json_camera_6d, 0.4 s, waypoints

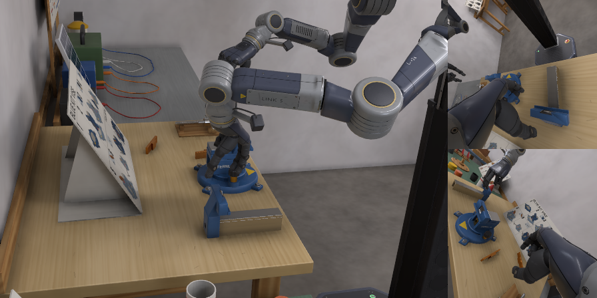R 14 -180 1583, -34 90 26, -55 3 -83, 26, tips 15 18 124, 15 75 126, 6 44 74, -10 40 66, -22 39 60. L 0 46 1216, -33 87 38, -62 11 -78, 82, tips 15 2 125, 24 -96 126, 6 -95 126, -10 -41 66, -21 -39 60. Base. Camera 692, 4 -91 -42
{"right": {"position": [0.014, -0.180, 1.583], "rotation": [0.759, 0.430, -0.489, -0.553, 0.028, -0.833], "gripper": 0.026, "thumb": [0.015, 0.018, 0.124], "index": [0.015, 0.075, 0.126], "middle": [0.006, 0.044, 0.074], "ring": [-0.010, 0.040, 0.066], "little": [-0.022, 0.039, 0.060]}, "left": {"position": [0.000, 0.046, 1.216], "rotation": [0.718, 0.486, -0.499, -0.615, 0.106, -0.781], "gripper": 0.082, "thumb": [0.015, 0.002, 0.125], "index": [0.024, -0.096, 0.126], "middle": [0.006, -0.095, 0.126], "ring": [-0.010, -0.041, 0.066], "little": [-0.021, -0.039, 0.060]}, "base": [0.000, 0.000, 0.000]}

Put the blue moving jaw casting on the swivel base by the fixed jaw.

{"right": {"position": [0.014, -0.181, 1.583], "rotation": [0.759, 0.429, -0.489, -0.553, 0.028, -0.833], "gripper": 0.026, "thumb": [0.014, 0.018, 0.124], "index": [0.015, 0.075, 0.126], "middle": [0.006, 0.044, 0.074], "ring": [-0.010, 0.040, 0.066], "little": [-0.021, 0.039, 0.060]}, "left": {"position": [-0.005, 0.058, 1.201], "rotation": [0.520, 0.485, -0.703, -0.784, -0.056, -0.618], "gripper": 0.082, "thumb": [0.015, 0.002, 0.124], "index": [0.024, -0.096, 0.125], "middle": [0.006, -0.095, 0.126], "ring": [-0.010, -0.041, 0.066], "little": [-0.021, -0.039, 0.060]}, "base": [0.000, 0.000, 0.000]}
